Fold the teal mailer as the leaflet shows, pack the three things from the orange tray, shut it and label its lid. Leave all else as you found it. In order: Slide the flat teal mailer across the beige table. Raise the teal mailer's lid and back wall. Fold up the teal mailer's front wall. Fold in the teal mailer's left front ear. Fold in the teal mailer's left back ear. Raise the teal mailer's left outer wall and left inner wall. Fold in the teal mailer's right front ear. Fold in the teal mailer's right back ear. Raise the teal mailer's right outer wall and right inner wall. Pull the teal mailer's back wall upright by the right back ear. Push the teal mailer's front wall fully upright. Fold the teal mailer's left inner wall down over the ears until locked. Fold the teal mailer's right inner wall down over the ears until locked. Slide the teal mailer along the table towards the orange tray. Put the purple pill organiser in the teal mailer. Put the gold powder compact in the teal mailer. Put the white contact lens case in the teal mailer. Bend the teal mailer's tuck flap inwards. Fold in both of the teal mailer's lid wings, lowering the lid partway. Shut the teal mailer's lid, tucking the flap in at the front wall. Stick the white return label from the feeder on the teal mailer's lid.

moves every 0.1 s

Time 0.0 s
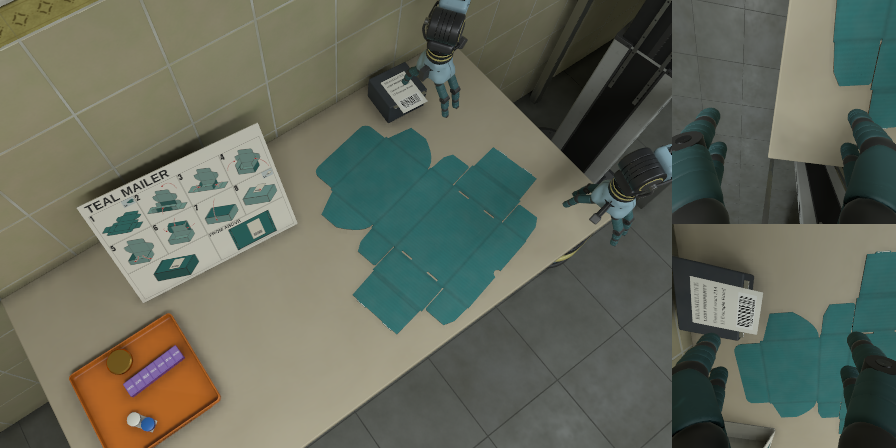C566 R551780461500600500569500428112t519434631i519566631m481566631r481434631e582716530 L643795385500600500431500572112t519566631i519434631m481434631r481566631e715737411

R501499500 L501500500
B499501498
B498504494
B496508487
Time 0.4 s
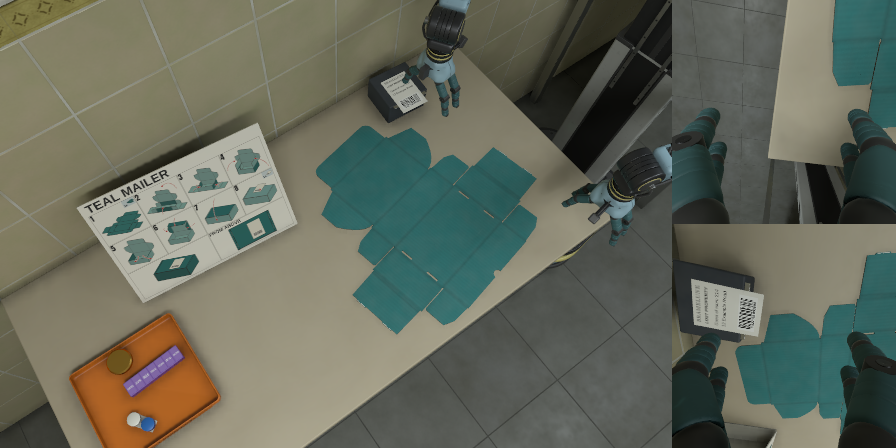C566 R551780461500600500569500427112t519434631i519566631m481566631r481434631e583716530 L642795385500600500431500572112t519566631i519434631m481434631r481566631e715737410

B494512481
L503499500 B492516474
B490520468
B488524462
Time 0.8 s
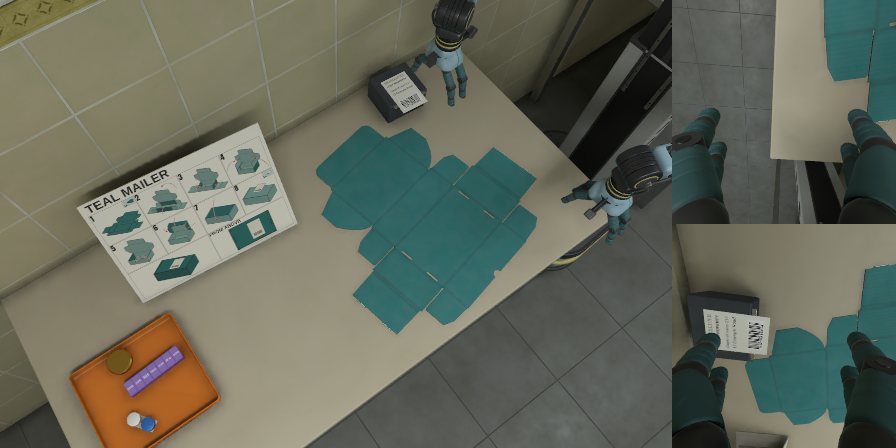C566 R557780471500600500562500422112t519434631i519566631m481566631r481434631e594716536 L642795386500600500438500578112t519566631i519434631m481434631r481566631e716737406

B486527457
R502499500 B485530451
B484534446
B483537441
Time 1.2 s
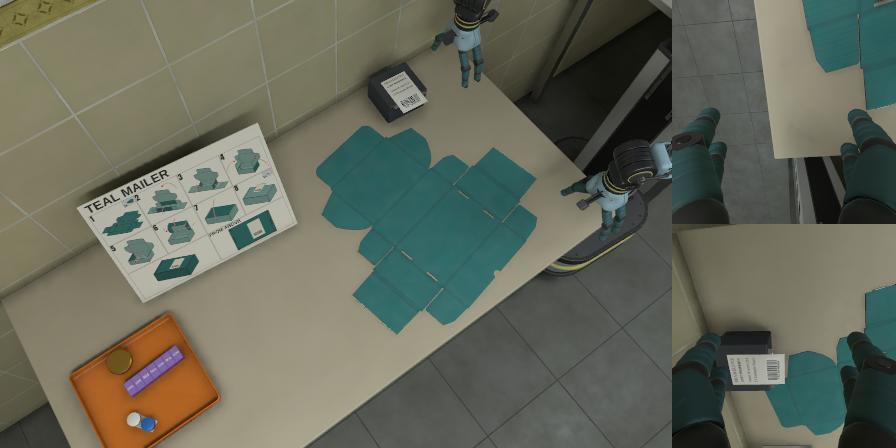C566 R570780486500600500549500413112t519434631i519566631m481566631r481434631e615716544 L640795389500600500451500587112t519566631i519434631m481434631r481566631e717737398

B481540437
B480542432
B479545428
B479547425
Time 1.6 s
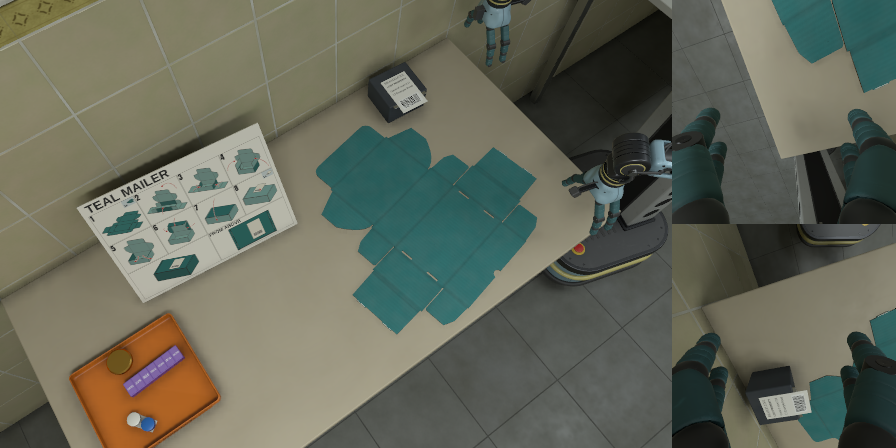C566 R590780503500600500530500405112t519434631i519566631m481566631r481434631e645716550 L639795394500600500470500595112t519566631i519434631m481434631r481566631e716737386

B478549423
B477551420
B476552418
B476553416
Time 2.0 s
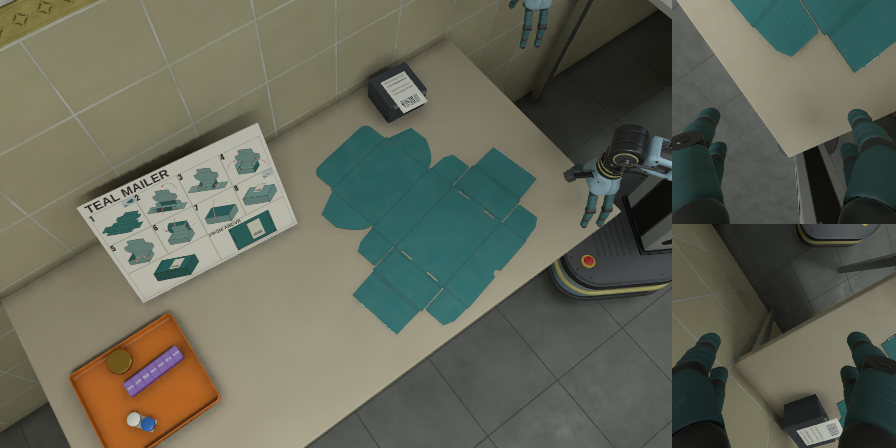C566 R618780516500600500506500400112t519434631i519566631m481566631r481434631e682716549 L639795398500600500494500600112t519566631i519434631m481434631r481566631e712737373

B476554415
B476554415
B476554415
B477554415
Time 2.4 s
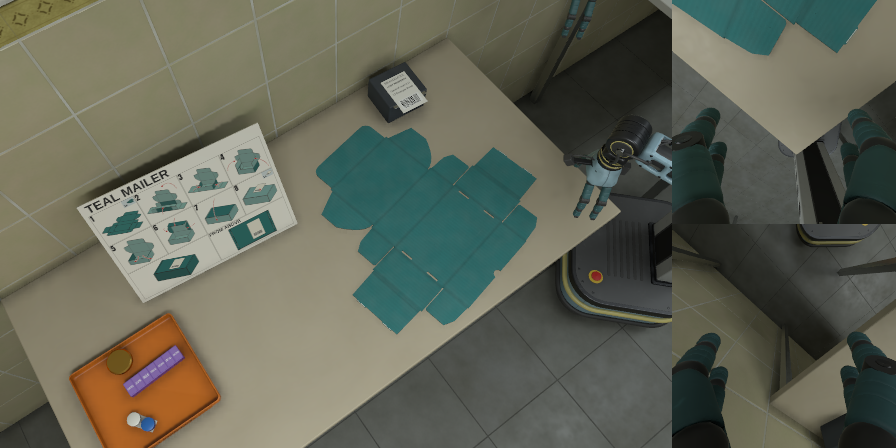C566 R650780523500600500480500402112t519434631i519566631m481566631r481434631e720716538 L640795404500600500520500598112t519566631i519434631m481434631r481566631e704737361

B477553416
B477552418
B477551420
B477549422
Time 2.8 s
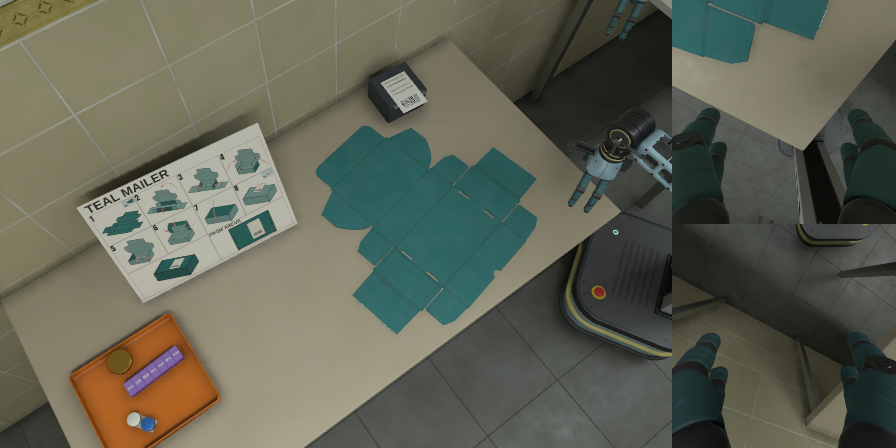C566 R681780521500600500457500410112t519434631i519566631m481566631r481434631e753716518 L642795408500600500543500590112t519566631i519434631m481434631r481566631e693737351

B478547425
B479545428
B480543432
B481540436
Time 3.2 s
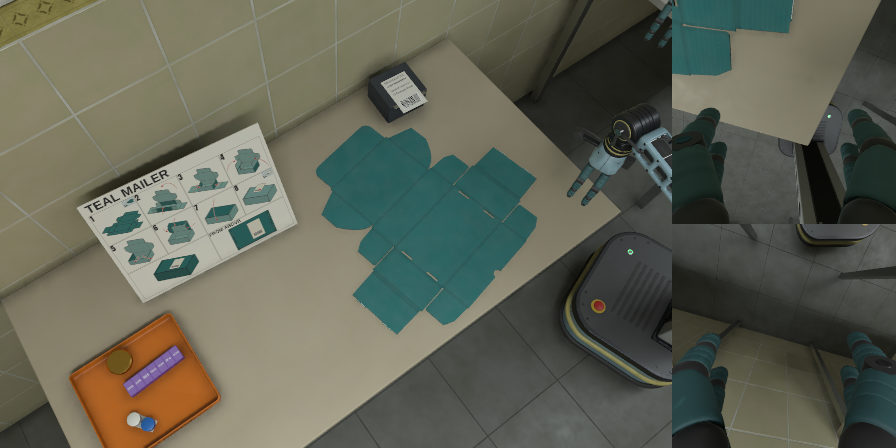C566 R705780515500600500441500420112t519434631i519566631m481566631r481434631e778716495 L645795411500600500559500580112t519566631i519434631m481434631r481566631e683737344

B483538441
B484535446
B485531451
B486527456
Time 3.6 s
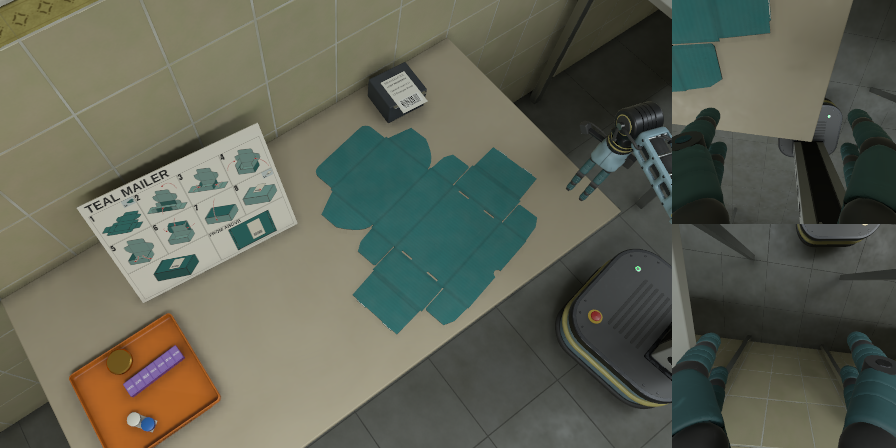C566 R725780504500600500427500432112t519434631i519566631m481566631r481434631e792716473 L647795413500600500573500568112t519566631i519434631m481434631r481566631e673737341

B488523461
B490520467
B492516474
B494512480
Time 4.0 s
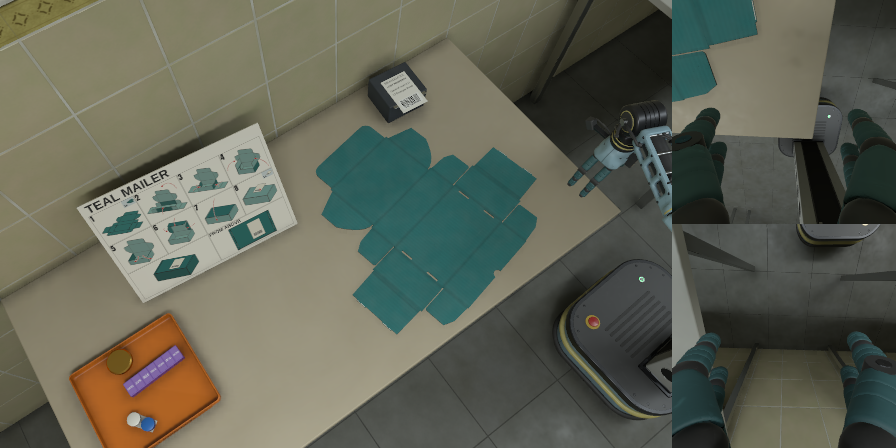C566 R735780498500600500421500439112t519434631i519566631m481566631r481434631e800716459 L649795414500600500579500561112t519566631i519434631m481434631r481566631e668737340

B496508486
B498505493
hold
hold
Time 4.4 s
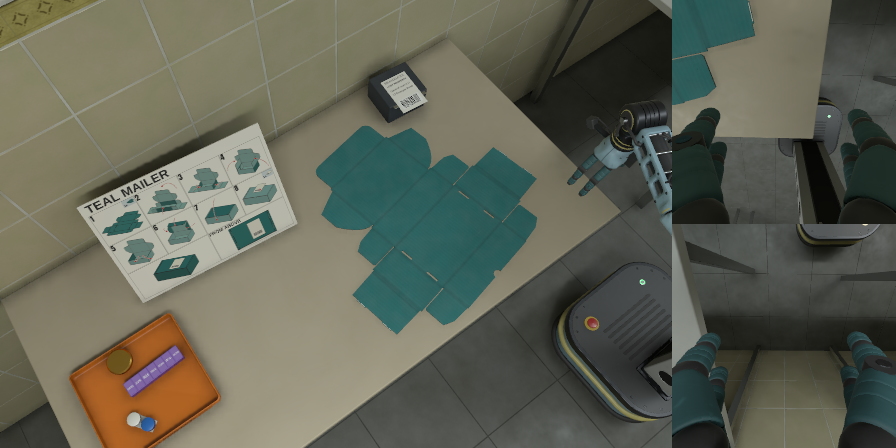C566 R736780496500600500420500440112t519434631i519566631m481566631r481434631e801716456 L649795414500600500580500560112t519566631i519434631m481434631r481566631e666737340

hold
hold
hold
hold
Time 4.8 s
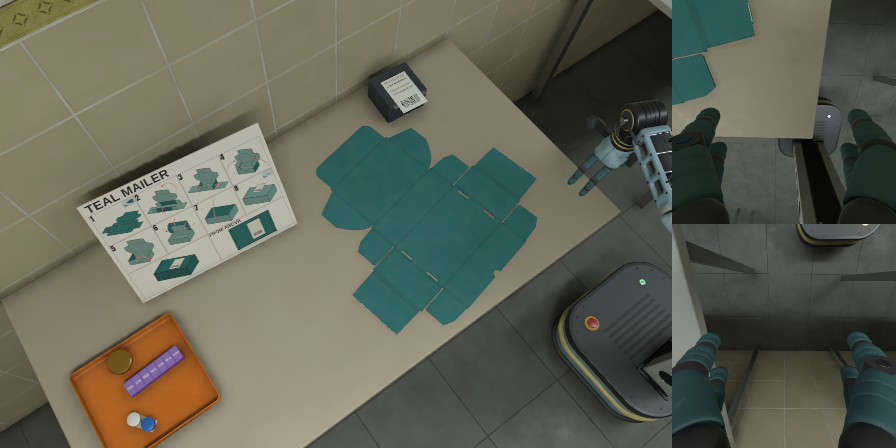C566 R737780496500600500420500440112t519434631i519566631m481566631r481434631e801716456 L649795415500600500580500560112t519566631i519434631m481434631r481566631e666737340

B500502500
B499507500
B497515500
B496523500
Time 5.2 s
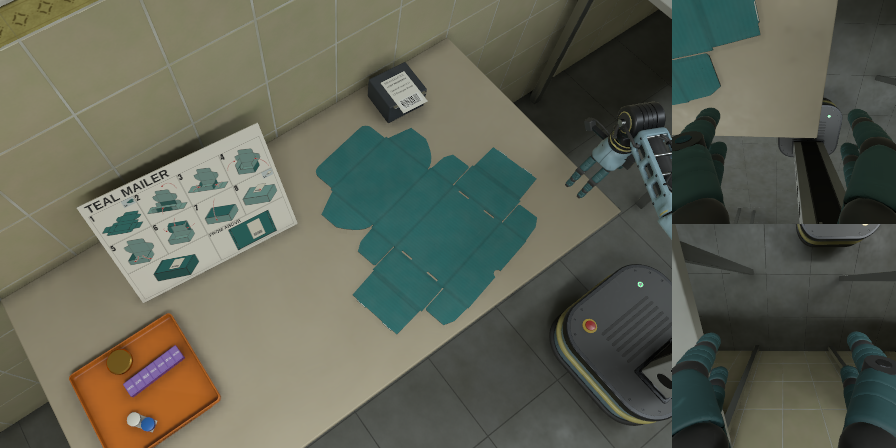C566 R734780494500600499420500440112t519434631i519566631m481566631r481434631e799716454 L647795412500600499580501560112t519566631i519434631m481434631r481566631e664737337

B495530500
B494537500
B492544499
B491550499
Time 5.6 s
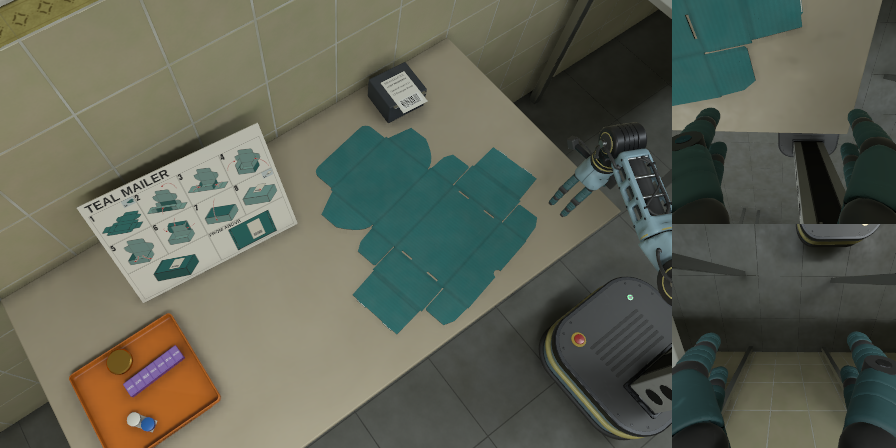C566 R724780483500600500420500440112t519434631i519566631m481566631r481434631e788716442 L636795401500600500580500560112t519566631i519434631m481434631r481566631e653737326

B490555500
B490559500
B490562499
B489565499
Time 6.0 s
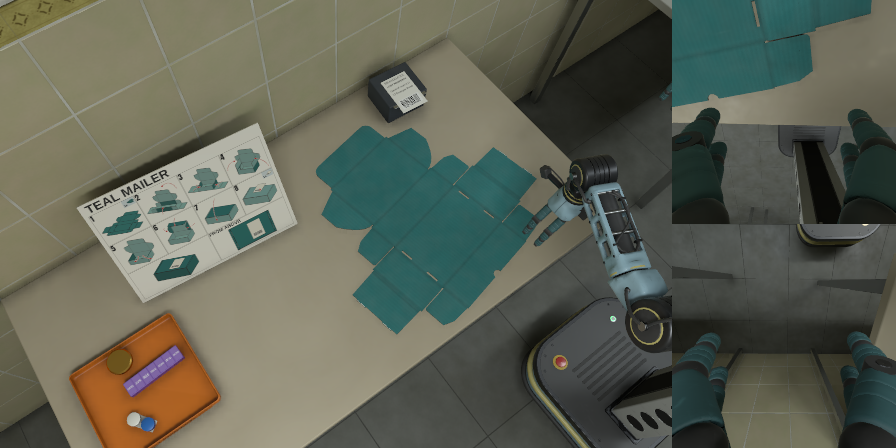C566 R704780462500600500419500441112t519434631i519566631m481566631r481434631e771716424 L616795380500600500581500559112t519566631i519434631m481434631r481566631e635737308

B488568500
B488569500
B488569499
B488569499
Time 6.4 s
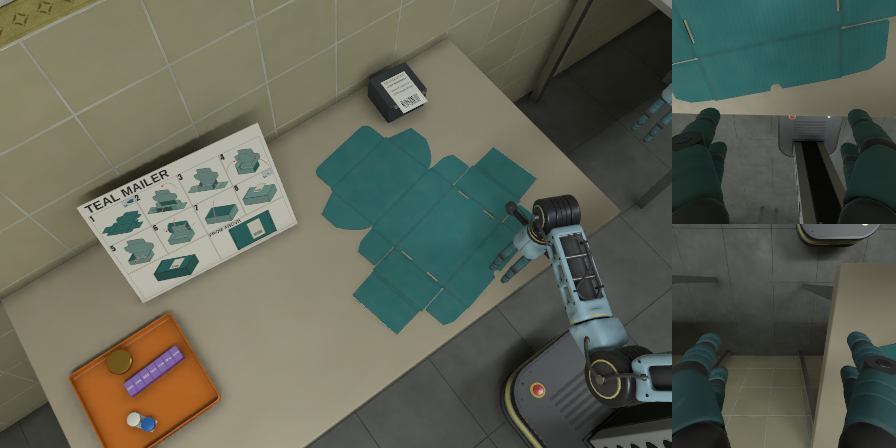C566 R683780439500600500419500441112t519434631i519566631m481566631r481434631e750716402 L595795358500600500581500559112t519566631i519434631m481434631r481566631e614737286

B488567500
B489564500
B490561500
B490557499
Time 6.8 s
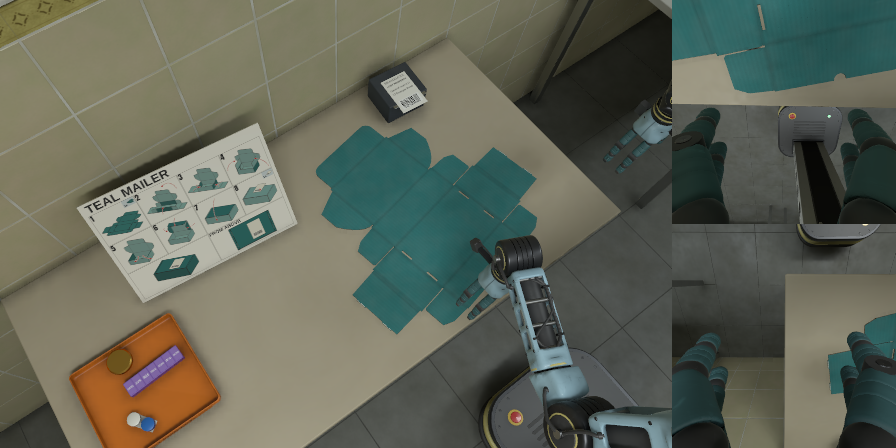C566 R663780419500600500419500441112t519434631i519566631m481566631r481434631e730716381 L576795338500600500581500559112t519566631i519434631m481434631r481566631e594737265

B491552499
B492547500
B493541500
B494533500
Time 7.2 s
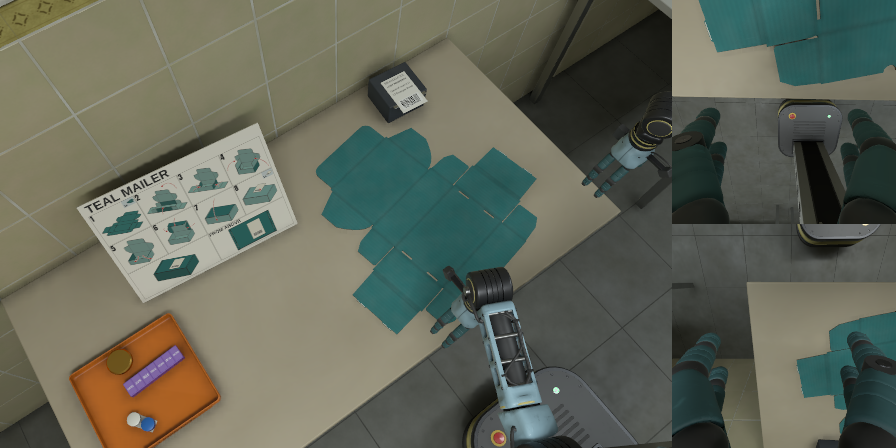C566 R650780405500600500419500441112t519434631i519566631m481566631r481434631e715716366 L562795324500600500581500559112t519566631i519434631m481434631r481566631e580737250

B496526500
B497519500
B498511499
hold
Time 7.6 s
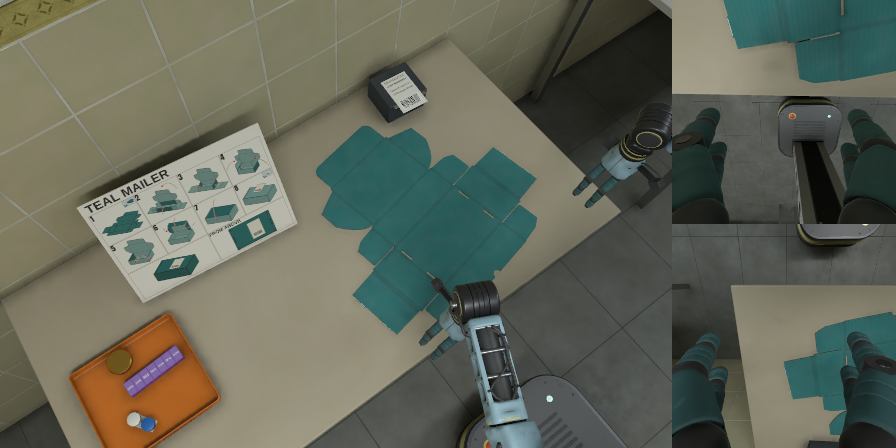C566 R645780400500600500419500441112t519434631i519566631m481566631r481434631e709716359 L557795319500600500581500559112t519566631i519434631m481434631r481566631e573737244

hold
hold
hold
hold
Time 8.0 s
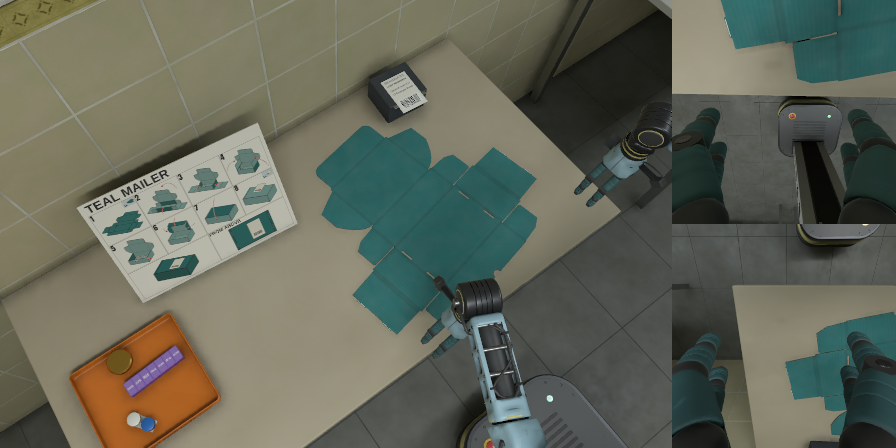C566 R646780400500600500419500441112t519434631i519566631m481566631r481434631e710716359 L558795319500600500581500559112t519566631i519434631m481434631r481566631e574737244

hold
hold
hold
hold
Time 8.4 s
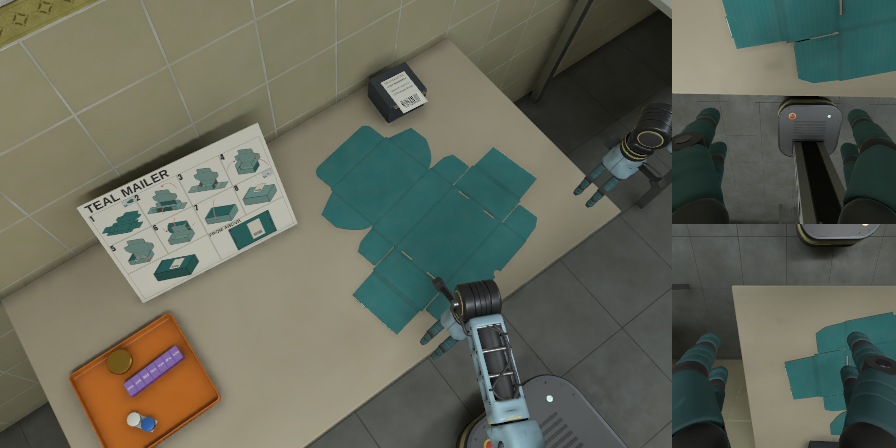C566 R645780400500600500419500441112t519434631i519566631m481566631r481434631e710716359 L557795319500600500581500559112t519566631i519434631m481434631r481566631e573737244

R487491508504499504500t500508500i500492500m500492500r500508500 L491488509504499502500t500492500i500509500m500509500r500491500
R472481517507498509500t500512500i500488500m500488500r500512500 L480475520507498504500t500488500i500512500m500512500r500488500
R457471528511496514500t500511500i500489500m500489500r500511500 L468461532511496505500t500489500i500511500m500511500r500489500
R448465534514495517500t500511499i500490499m500490499r500510499 L461454539513495506500t500489500i500511500m500511500r500489500
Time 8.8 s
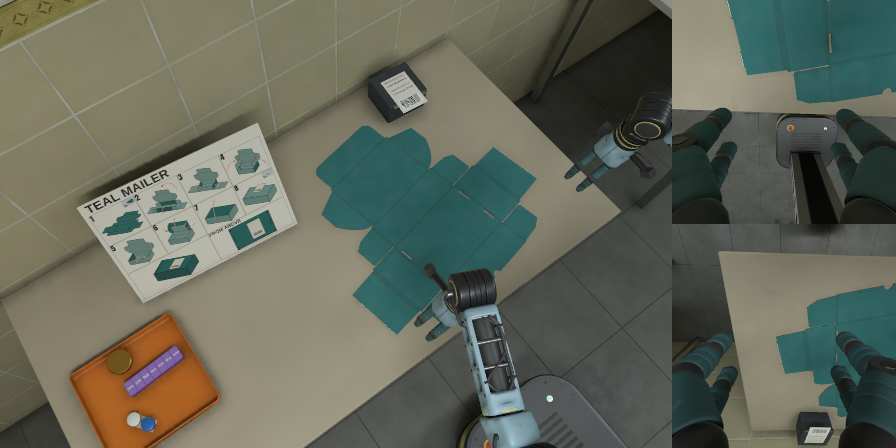C566 R635773407488599508421496438092t519446631i519554632m481554632r481446632e706715361 L550785327495600509579498561092t519554631i519445631m481445631r481555631e571735247

R445463536515495518500t500511500i500489500m500489500r500511500 L459451542515495507500t500489500i500511500m500511500r500489500
R444463536515495519500t500511500i500489500m500489500r500511500 L459450542515495508500t500489500i500511500m500511500r500489500
R445463536515495519500t500511500i500488500m500488500r500512500 L460450542515495508500t500489500i500511500m500511500r500489500
R445462536516496519500t500505500i500491500m500491500r500509500 L460450542515495508500t500498500i500503500m500503500r500497500e483481527
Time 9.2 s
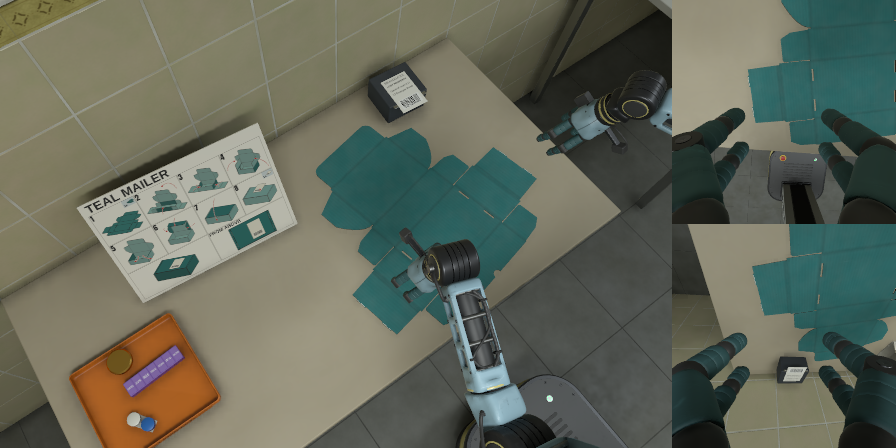C566 R616762419468592522426491433068t519459631i519543631m481543631r481457631e697713363 L536770341487596524576495565069t519542631i519457631m481457631r481543631e566731256

R445462537516496519500t500504500i500496500m500496500r500504500 L460450542515495507500t500489499i500517499m500517499r500483499
R444463537516495519500t500503500i500497500m500497500r500503500 L459450541515495507500t500497500i500504500m500504500r500496500
R443463537516495519500t500511499i500485498m500485498r500515498 L458450542515495508500i500503500m500503500r500497500
R445464536515496519500t500504499i500493499m500493499r500507499 L460451541515495508500t500502500i500497500m500497500r500503500
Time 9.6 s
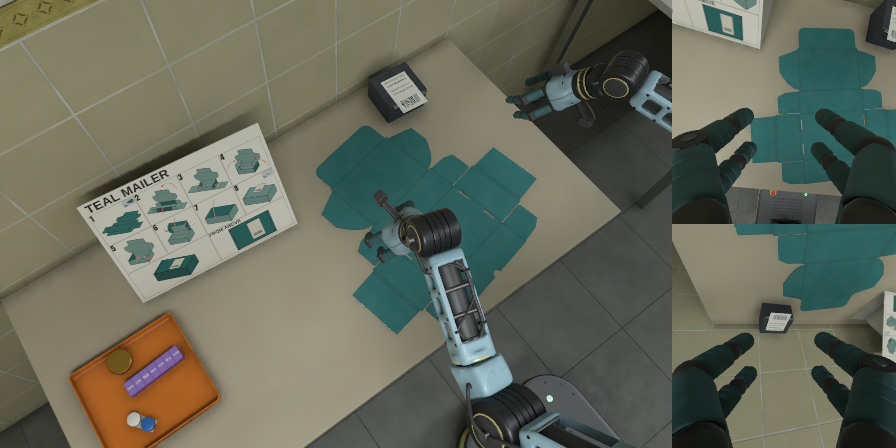C566 R595749433447577535433487427054t519465631i519536631m481536631r481464631e684709365 L521752357477589539572489568055t519536631i519465631m481465631r481535631e561723266

R457470528513497515500t500498500i500502500m500502500r500498500 L469461532512496507500
R471479518509498511500 L479473521509497505500
R486488508506499506500 L490485510
Ri500502500m500502500r500498500 L497493503
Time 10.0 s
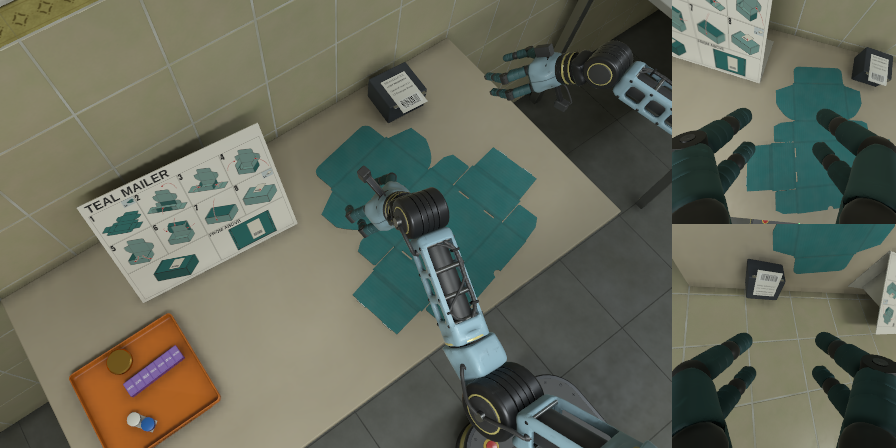C566 R582740442435564541438486423057t519464631i519537631m481537631r481463631e673704365 L511740367469582548570486570058t519537631i519463631m481463631r481537631e559716273

hold
hold
R501500499
hold
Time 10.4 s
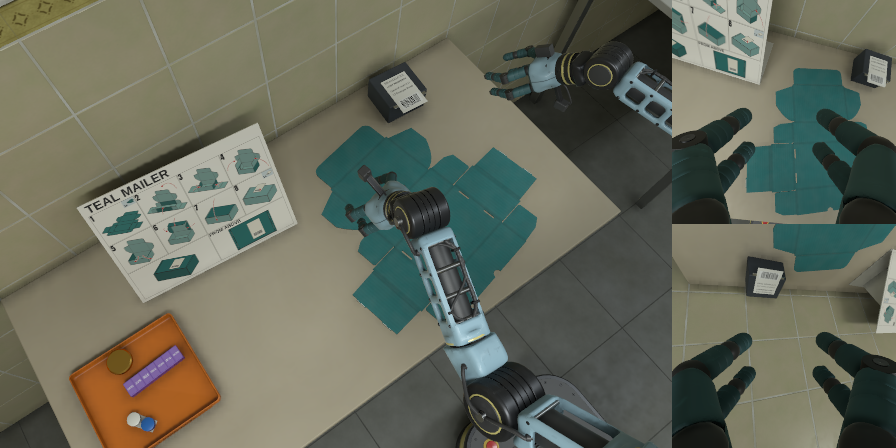C566 R582740442435563542438487423057t519463631i519537631m481537631r481463631e673704365 L511740367469582548570486570058t519537631i519463631m481463631r481537631e559716273

hold
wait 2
R502498497 L501499498
R502498496 L502498497
R502498497
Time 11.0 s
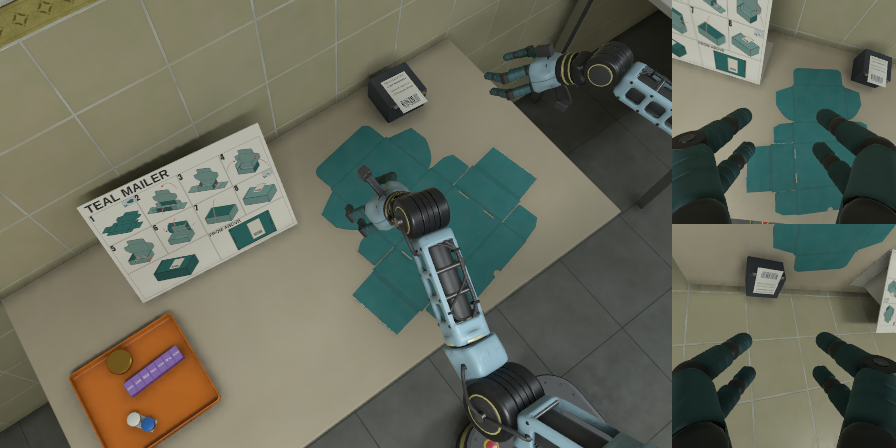C566 R582740442435563542438486423057t519463631i519537631m481537631r481463631e673704365 L511740367469582548570486570058t519537631i519463631m481463631r481537631e559716273

hold
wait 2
R501499498 L500500499
R501502498 L500502499
R501506498e497505500 L501506499e498504501
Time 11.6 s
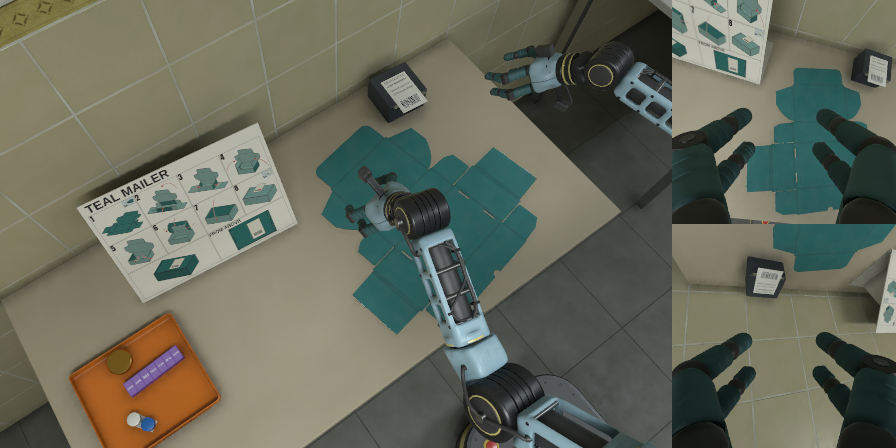C566 R582740442435563542438487423057t519463631i519537631m481537631r481463631e673705365 L511740367469582548570486570058t519537631i519463631m481463631r481537631e559717273

R501511498e497510500 L501511498e498511501
R501516498e497516501 L501517498e498517501
R501520498e497520500 L501521499e500520502
R501525498e496523499 L501525499e500523502
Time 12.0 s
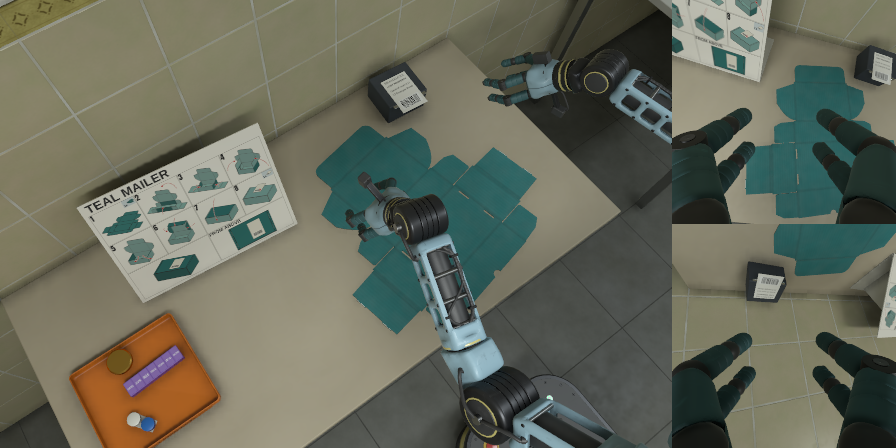C566 R582746442435563542438486423057t519463631i519537631m481537631r481463631e673710365 L511746367469582548570486570058t519537631i519463631m481463631r481537631e558722272

R501529498e496524499 L501529499e501525501
R501529498e496524499 L501529499e501525501
R501526498e496523500 L500526499e501524502
R501525498e496523499 L501525499e500524502
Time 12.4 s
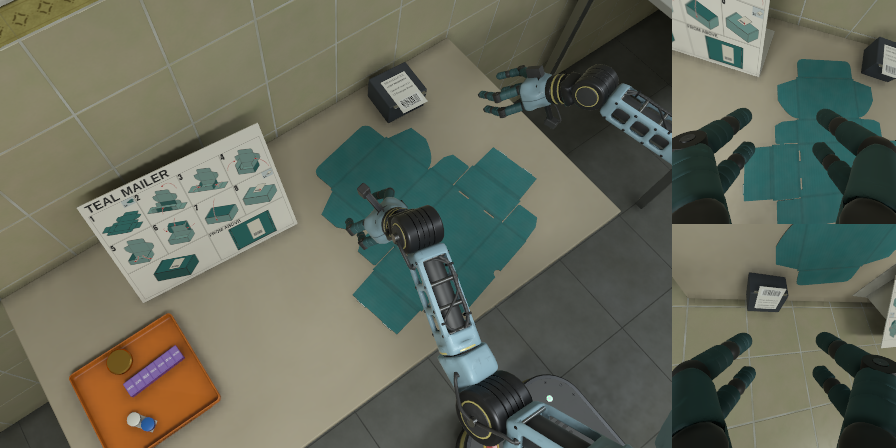C566 R582756442435563542438487423057t519463631i519537631m481537631r481463631e673720365 L511757367469582548570486570058t519537631i519463631m481463631r481537631e559732272

R502523498e496523500 L501523499e500524502
R502523498e496523500 L501524498e500524501
R501522498e497522500 L500523498e500523502
R501524498e496522500 L500524499e500523502
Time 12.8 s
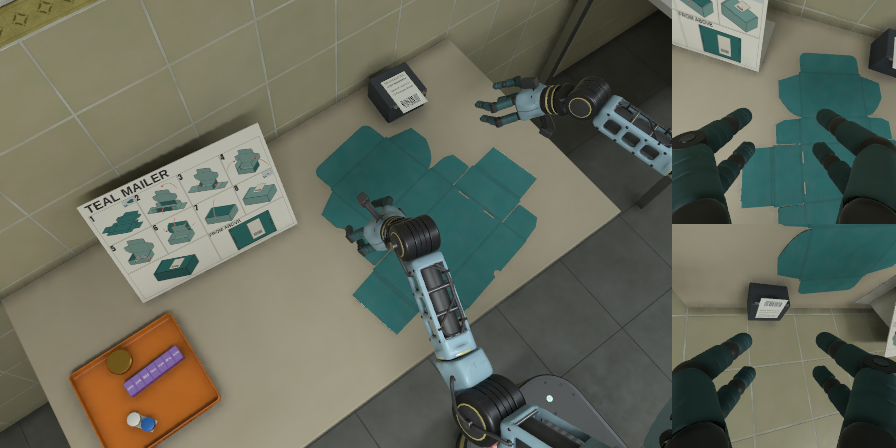C566 R582765442435563542438486423057t519463631i519537631m481537631r481463631e673729365 L511766367469582548570486570058t519537631i519463631m481463631r481537631e559741272

R501523499e496522500 L501523499e500523502
R501524499e496523500 L501525499e500523501
R501523498e496523500 L501524499e500524501
R501523498e497523500 L501523499e500523502
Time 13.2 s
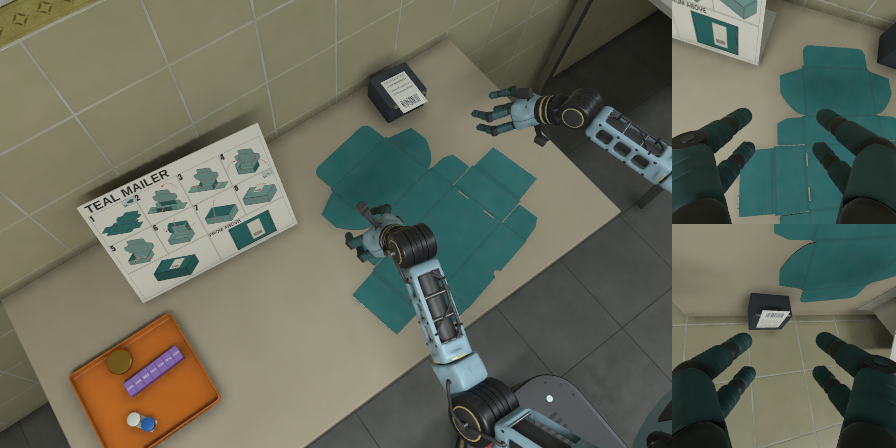C566 R582774442435563542438486423057t519463631i519537631m481537631r481463631e673737365 L511775367469582548570486570058t519537631i519463631m481463631r481537631e559749272

R501524498e497523500 L501524499e500523502
R501523498e497522500 L501523499e500523502
R501522498e497522500 L500523499e500523501
R501523498e497522500 L500523499e500523501
